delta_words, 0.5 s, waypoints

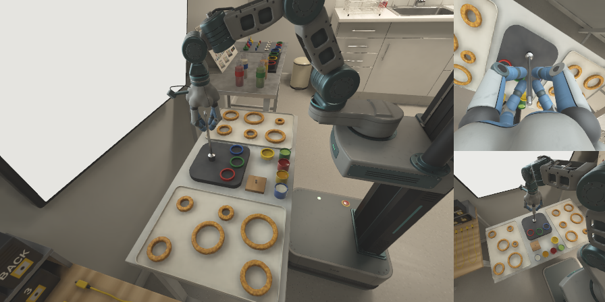R -98 431 619, 0 100 0, 57 0 82, 20, tips 0 -20 157, 20 0 157, 0 19 158, -19 0 157. Base. Camera 632, -4 67 74, 100 6 0

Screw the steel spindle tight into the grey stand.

R right 0 ccw 62 open 1t500500500i500500500m500501500r500500500 B500500500
